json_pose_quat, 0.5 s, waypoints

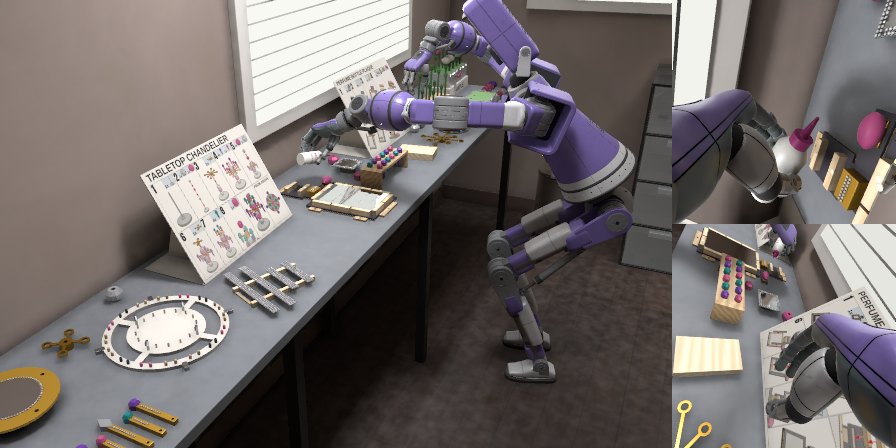R 471 -231 203, 0 0 -100, 71 70 0, 35, tips 15 22 125, 23 71 125, 6 72 126, -10 40 66. L 747 260 116, 42 43 -80, -78 62 -8, 30, tips 15 -22 124, 20 -66 125, 4 -68 125, -12 -67 121. Base. Camera 307 2100 827, 18 -88 -45, -98 -19 -3
{"right": {"position": [0.471, -0.231, 0.203], "rotation": [0.001, -0.385, -0.923, 0.001], "gripper": 0.035, "thumb": [0.015, 0.022, 0.125], "index": [0.023, 0.071, 0.125], "middle": [0.006, 0.072, 0.126], "ring": [-0.010, 0.040, 0.066]}, "left": {"position": [0.747, 0.260, 0.116], "rotation": [0.302, -0.423, 0.848, 0.104], "gripper": 0.030, "thumb": [0.015, -0.022, 0.124], "index": [0.020, -0.066, 0.125], "middle": [0.004, -0.068, 0.125], "ring": [-0.012, -0.067, 0.121]}, "base": [0.000, 0.000, 0.000]}

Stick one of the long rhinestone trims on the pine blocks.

{"right": {"thumb": [0.015, 0.021, 0.125], "index": [0.023, 0.070, 0.125]}, "left": {"position": [0.754, 0.222, 0.118], "rotation": [0.043, -0.541, 0.840, 0.005], "gripper": 0.015, "thumb": [0.016, -0.050, 0.115], "index": [0.020, -0.050, 0.120], "middle": [0.004, -0.061, 0.123], "ring": [-0.011, -0.062, 0.120]}}
